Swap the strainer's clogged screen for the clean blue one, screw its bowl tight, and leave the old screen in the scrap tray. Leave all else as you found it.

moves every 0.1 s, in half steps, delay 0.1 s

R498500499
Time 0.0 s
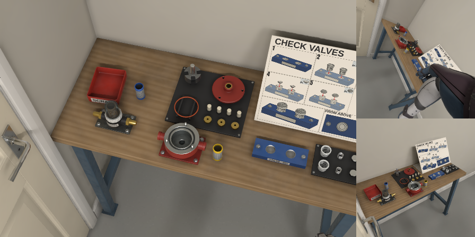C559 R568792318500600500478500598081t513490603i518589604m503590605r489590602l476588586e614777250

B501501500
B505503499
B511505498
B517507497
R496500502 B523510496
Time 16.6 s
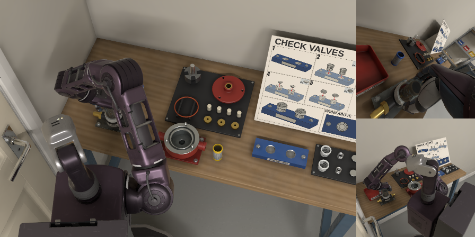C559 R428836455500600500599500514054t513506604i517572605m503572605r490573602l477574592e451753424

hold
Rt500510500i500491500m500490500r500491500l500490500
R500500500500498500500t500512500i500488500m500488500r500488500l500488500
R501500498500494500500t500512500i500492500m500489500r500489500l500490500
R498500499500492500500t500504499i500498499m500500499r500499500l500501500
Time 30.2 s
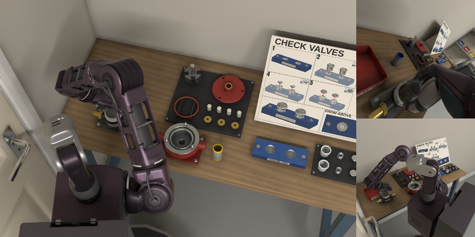C559 R428835455500600500599500515049t513509605i518570606m503569606r489570603l477570592e451752423

R498498499500484500500t500502500i500499500m500501500r500496499l500498500e511498502
R498500499500452500500t501516497i500493498m500498498e539502513
R498500499500416500500t502530492i499485497m500494497e563500516
R498498499502398501500t503535488i499481496m501491497e562484498
R499498497502394501500
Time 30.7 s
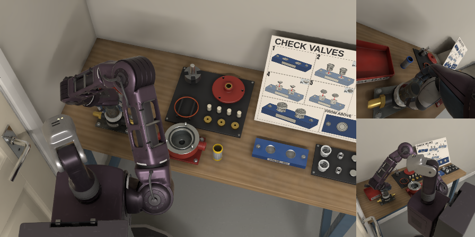C559 R428835455500600499588500548040t513514604i518567605m503567605r489564602l477565592e459752425

R501498498500396500500t503536487i500476495m501486497r500496500l500496500
R500498500500396500500e598510504
R500498500500396500500
R500498500499396502500
R498500499500394500500
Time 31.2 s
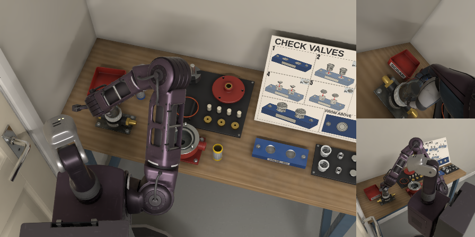C559 R429835454500600500501500600039t513515605i518567606m503566605r489560602l477562592e480751425

R498500499500398500500t503535487i499478495e599540496
R498500499500408500500t503534488m501487497
R498500499500416500500t503533489i498479495
R498500499500422500500t503532489e530510490
R498498499500428500500e539542505
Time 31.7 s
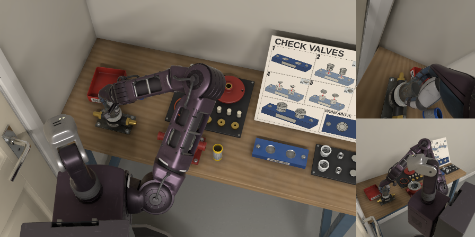C559 R429835454501600500425501567039t513515605i518567606m503566605r489560602l477562592e502758423

R498498499500430500500i500480496m501488497
R500498500500430500500
R498498499500420500500t502528491i500482496m501489497
R498498499500408500500t501531490i499480496m501488497
R498498499500400500500e475570541
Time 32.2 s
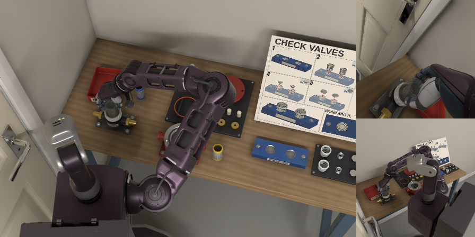C559 R429835455501600500400501505039t513515605i518567606m503566606r489560602l477562592e511775427

R497496498500396500500
R497496498502394501500e434532542
R497496498502398501500e425500534
R497494498500432500500e441480520
R497494498501472498500
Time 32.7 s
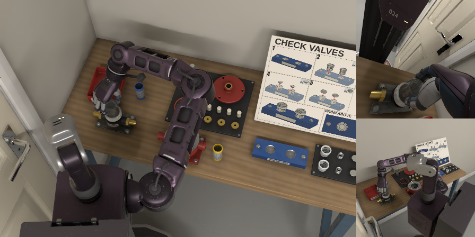C559 R429834455499600500434499424039t513515605i518567606m503566606r489560602l477562592e498787438

hold
hold
R498496496t501518496i499489498m501493498
R498498496500504500500t500502500i500499500m500499500
R499500497500508500500t500498500i500502500m500502500r500502500l500502500
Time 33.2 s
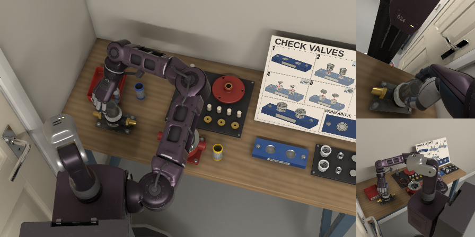C559 R429834455500600500438500421040t513514605i518567606m503566606r489560602l477562592e495785438

R499500497500516500500t500497500i500504500m500504500r500504500l500505500
R498500499501548498500t501490499i500509500m500509500r500512500l500511500
R498502499501584498500m500507500l500509500e557476469
R499500497500602500500t500495500i500502500m500502500
R500498496500604500500t499500500i499497499r500503500l500502500e550444453
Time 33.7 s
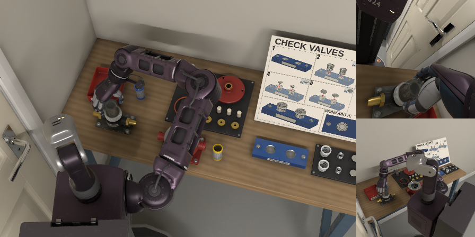C559 R429835455501600500411501455058t513504604i518576606m503574606r489571602l477572592e502783435

R498498496502604501500t500502500l500502500
R497498498502598501500t500502500e490392451
R498498496501574503500
R498498496501548503500
R498500499500534500500
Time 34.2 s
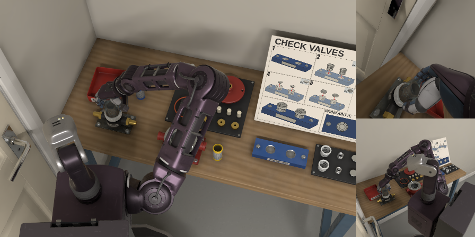C559 R429835454500600500406500534054t513506604i517572605m503572606r489572602l477574592e505761423

R500498500501530498500
R498498499501530498500e441444473
R498500496498530499500e466470483
R499500497498532499500e497498498
R499502497498554499500e534534521
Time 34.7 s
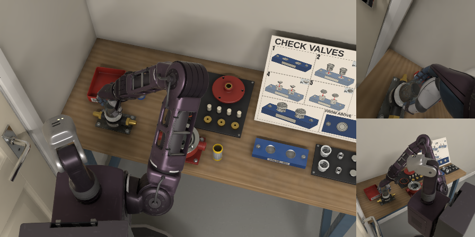C559 R429835454500600500417500556054t513506604i517572605m503572606r489572602l477574592e492747417

R496500500502580501500e541562540
R497496505503598502500e501544540
R496496502502604501500
R494498499501606498500
R494500499501606498500e398480510
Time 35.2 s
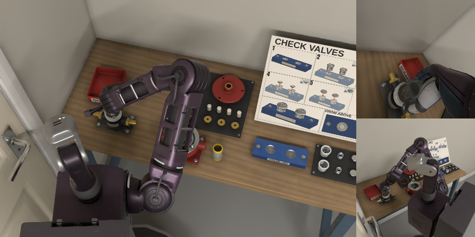C559 R429835454499600500483500599054t513506604i517572605m503572606r489572602l477574592e492755424

R497500498500606500500e391476498
R499500497498606499500e393478490
R498500499498606499500e395484487
R497500501499606497500
R498500499499606497500e428514502
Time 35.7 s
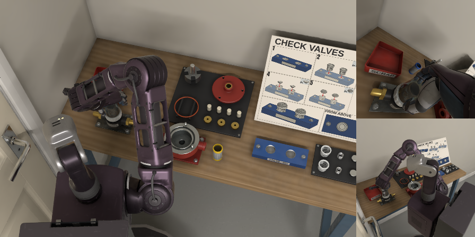C559 R429835455499600500564500576054t513506604i517572605m503572606r489572602l477574592e466750424

R498502499500604500500e426510490
R498500499500574500500e440500484
R497496498500532500500
R498498499
hold
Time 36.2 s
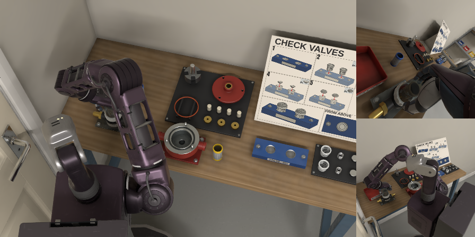C559 R428835455500600500599500514054t513506604i517572605m503572606r489572602l477574592e451751423

Rt500503500i500497500m501497499r500497500l500498500
R499500497t500513500i500488500m501488499r500488500l500488500
R499500497500496500500m500488499
R501500498500494500500t500506500i500497500m500499500r500496500l500496499
R498500499500490500500t501517497i500492499m500499499e508500503
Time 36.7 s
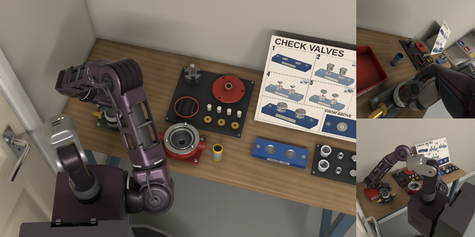C559 R429835455500600500599500516042t513512605i518567605m503566606r489562602l477563592e451751423

R498500499500462500500t502531491i500485497m501495498e531502510
R499500497500424500500t503535488i500481496m500491498l500501500e562504517
R501498498502402501500t503536487i499477495m500488497r500499500l500499500
R501498498502396501500i499475495m500486497r500495500l500495500e560478490
R501498498500394500500
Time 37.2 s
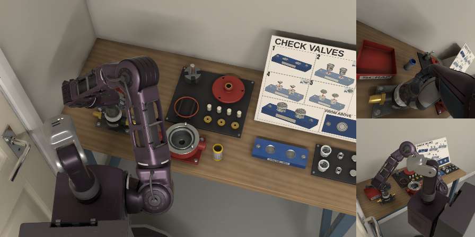C559 R428835454500600500575500566039t513515604i518567605m503567605r489564602l477566591e461751425

R501500498498394499500t503536486i499476494e594504504
R500500500500394500500
R500500500500396500500t502535487
R500500500500396500500
R500500500499396502500t502534488i500477495m502488497e607538494
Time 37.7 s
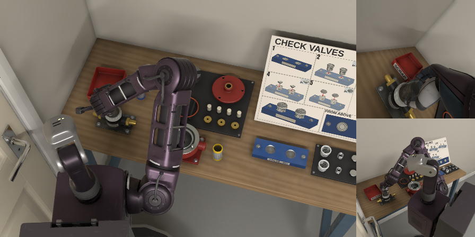C559 R428834454501600500488500599039t513515605i517567605m502566605r489560602l477561591e484751424

R500500500499402502500e591540493
R501500498500414500500t502533488i500479495m502489497
R498500499500424500500t501532489
R498500499500430500500t501531489e532530501
R497500501500432500500e549574519
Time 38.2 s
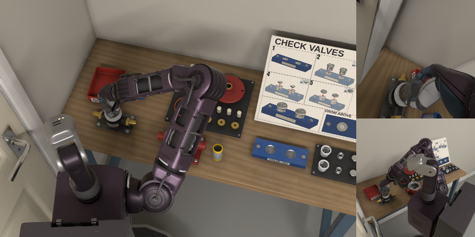C559 R429834454500600500420500560039t512515604i518567605m503567605r489560602l477561591e503758422

R499500502500432500500e552604530
R499498502500422500500t504533489e533612534
R499498502500406500500
R499498502500396500500
R498496499500392500500
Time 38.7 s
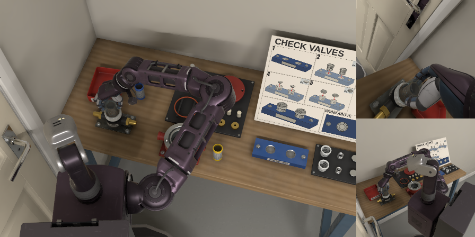C559 R429834455500600500400500491039t512515604i518567605m504567605r489560602l477561591e511782429

R498496499500394500500e434528542
R498496499500396500500e420486535
R497496498501424498500e434474523
R497498498501464498500
Rt504533488
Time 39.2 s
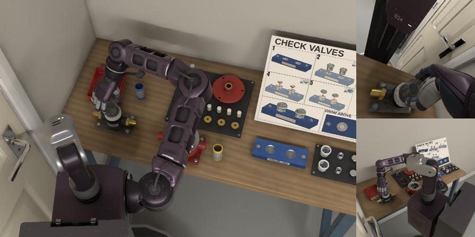C559 R429833455499600500438499422039t512515604i518566605m504567605r489560602l477561591e497787438

hold
R497498498
R497492498e497486498
R497482498e495478497
R498468499501502498500t505534488i498478495e494468494
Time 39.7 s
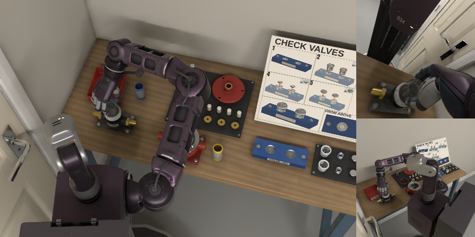C559 R429833455500600500439500421039t512515604i518567605m504567605r489560602l477561591e495786438

R498458499501504498500e497460489
R499446497500512500500e505456484
R499436497500524500500e514458481
R522436495500538500500e543464468
R551446494500550500500e572470453
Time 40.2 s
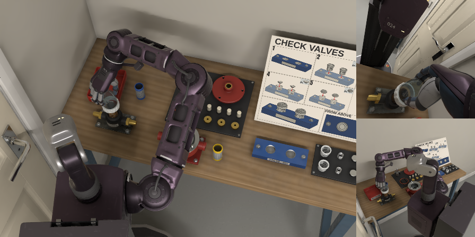C559 R430819455500600500429500429039t513515604i517567605m503567605r489560602l477561591e496775435

R581470491500564500500e599480434
R601492489500576500500e617494417
R603518489500580500500e615510409
R593542490500578500500e599520408
R565566493498574499500
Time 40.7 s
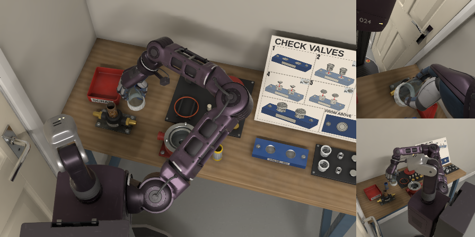C559 R450816453500600500402500479039t513515604i517567605m503567605r489560602l477561591e521772417

R531584496498562499500
R508584498500546500500e525536483
R501572498500532500500e518542494
R498558499500518500500e511536502
R498550499
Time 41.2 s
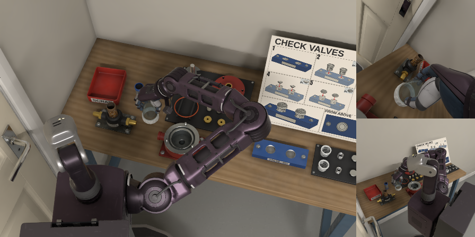C559 R460837452500600499405500531039t513515604i517567605m503567605r489560602l477561591e533781407

R498538499
R498526499
R498512499t502534487m501488497
R498504499
hold
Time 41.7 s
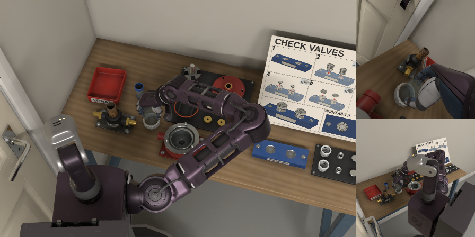C559 R460845452500600500405500532039t513515604i517567605m503567605r489560602l477561591e533785408

hold
R498500499
R498504499
R497508498t503535487i500477494
R497508498e504516500
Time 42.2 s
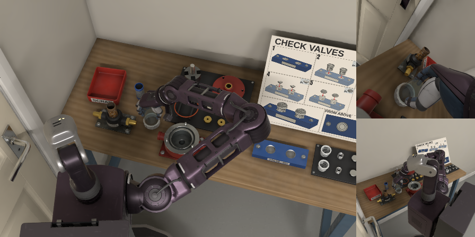C559 R460845452500600500405500532039t513515604i517567605m503567605r489560602l477561591e533785408

R498508499501500498500
R500508500
R498498499500500500500t504534488
hold
hold
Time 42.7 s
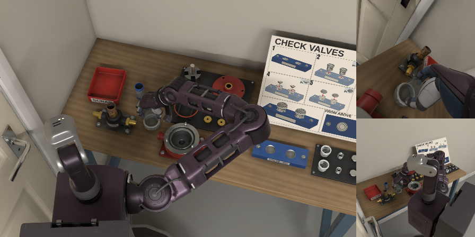C559 R460846452500600500405500532039t512515604i519567605m504567605r489560602l477561591e534787408

hold
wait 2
Rt504529491i498480496m501489498
Rt501513498i499492499m500496499
Rt500499500i500501500m500501500r500501500l500501500
Rt500497500i501503500m500503500r500503500l500503500
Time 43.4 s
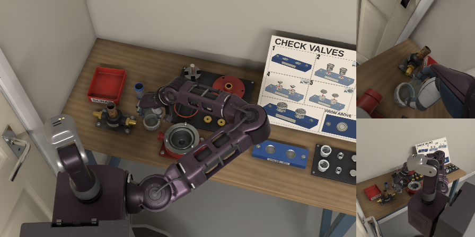C559 R460846452500600500405500532040t512514604i518567605m504567605r489560602l477561591e534787408

Rt500496500i500505500m500505500r500505500l500505500
Rt500489500i500509500m500509500r500512500l500511501
Rt500492500i499506500m500506500r500511500
Rt500496500i499500500m500501500l501505500
Rm500497500l500502499
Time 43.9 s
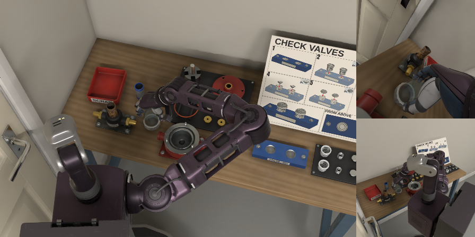C559 R460846452500600500405500532059t512504605i518576605m504576605r489571602l477573592e534787408

hold
R498498499
R498482499l500501500
R498464499
R497444498t500501500
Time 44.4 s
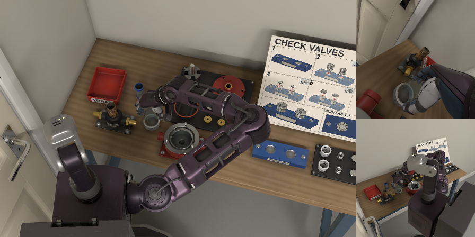C559 R460844452500600500405500532055t512505604i518573605m504573605r489573602l477575592e534787408

R496430500501502498500
R478420501500514500500
R457418501500526500500e475442506
R425442503500536500500e452426524
R400472506500542500500e426420544
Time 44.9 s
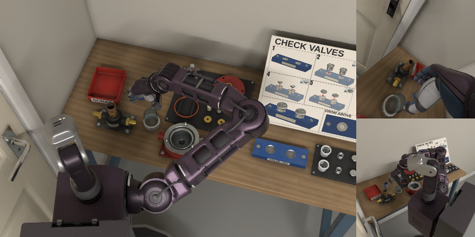C559 R456827453500600500409500541054t512506604i518573605m504572605r489573602l477575592e532778407

R390494507500544500500
R396506504500542500500
R421526503502534501500
R452548501502524501500
R481554500501514503500
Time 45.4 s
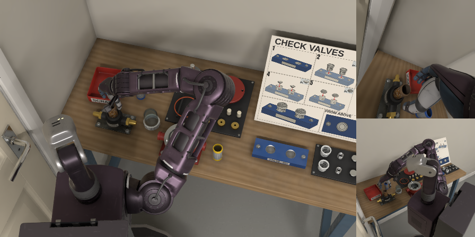C559 R430827454501600500431501572054t512506604i518573605m504572605r489573602l477575592e509760420

R493548500
R498536499500502500500
R498524499
R497512498
hold
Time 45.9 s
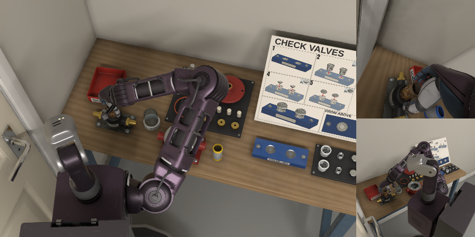C559 R428837455500600500434500575054t512506604i518573605m504572605r489573602l477575592e505765426

R498502499
hold
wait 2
Rt500509500i500491500m500490500r500490500l500490500
Rt500512500i500488500m500488500r500488500l500488500
Rt500511500i500488500m500488500r500488500l500489500
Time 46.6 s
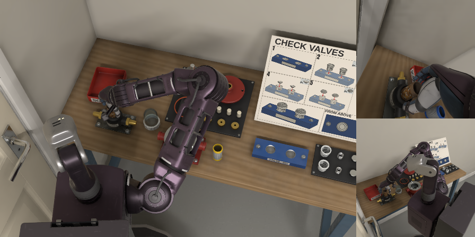C559 R428837455500600500434500575051t512507605i518571606m504571606r489571602l477572592e505766426

Rt500510500i500489500m500489500r500489500l500490500
Rt500508500i500494500m500494500r500495500l500495500
Rt500503500i500495500m500495500r500495500l500495500
Rt501504499i500497499m500499499r500495500l500496500
Rt501511497i499494498m500497498l500496500
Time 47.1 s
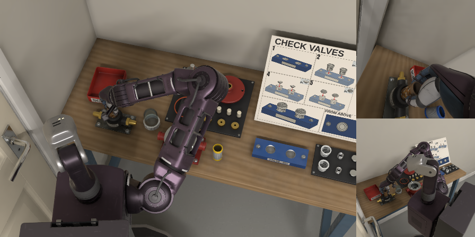C559 R428837455500600500434500575026t512519605i518558606m504557606r489557602l477558592e505766426

Rt502518494i499491497m500496497
Rt502517495m500495498
R499492497t501517495i500489497m500493498r500498500l500498500
R499478497t501516496m500492498e500480488
R497460501l500498500e499470483
